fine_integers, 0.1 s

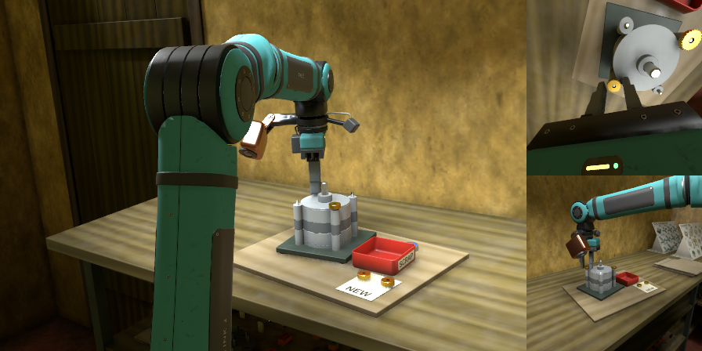R 763 181 126, -1 -1 -100, -91 -42 1, 29. Camera -375 -445 509, 80 54 -26, 54 -84 -7
76294,18084,12574,26425,-16852,-32,2940

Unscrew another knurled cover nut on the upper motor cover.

76271,18067,12524,19627,-24585,10,2940
